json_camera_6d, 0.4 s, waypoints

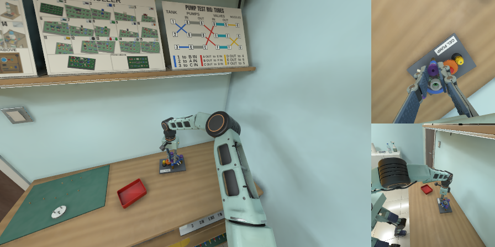R -92 244 844, 0 86 52, -97 -12 20, 23. Base. Camera 1536, 0 -85 -52
{"arm": {"position": [-0.092, 0.244, 0.844], "rotation": [-0.235, 0.505, -0.831, -0.972, -0.118, 0.203], "gripper": 0.023}, "base": [0.000, 0.000, 0.000]}

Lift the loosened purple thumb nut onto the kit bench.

{"arm": {"position": [-0.090, 0.226, 0.831], "rotation": [-0.324, 0.491, -0.808, -0.946, -0.164, 0.279], "gripper": 0.000}, "base": [0.000, 0.000, 0.000]}
